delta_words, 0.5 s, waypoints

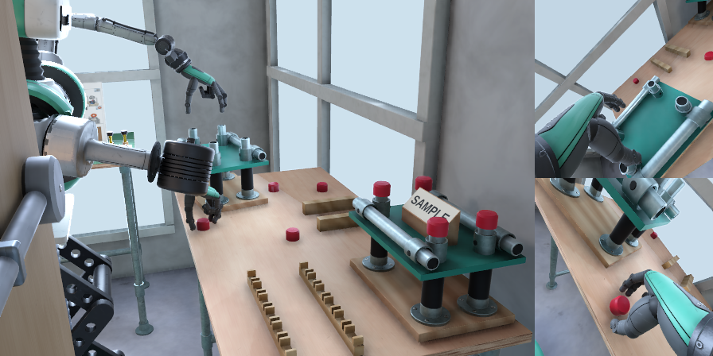R -193 545 1279, 0 100 0, 70 0 71, 53, tips 15 13 124, 24 81 126, 6 80 126, -10 40 66, -22 39 59. L -200 284 1549, 0 100 1, -99 0 -14, 87, tips 15 4 124, 24 -98 125, 6 -98 125, -10 -41 66, -21 -39 59. Base. Camera 566, -1 32 95, 100 3 0

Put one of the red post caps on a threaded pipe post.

R down 2 tipaway 0 close 10t500505500i500495500m500495500r501500500l500500500 L right 0 open 1t500501501i500500500m500500500l500500500 B500500500
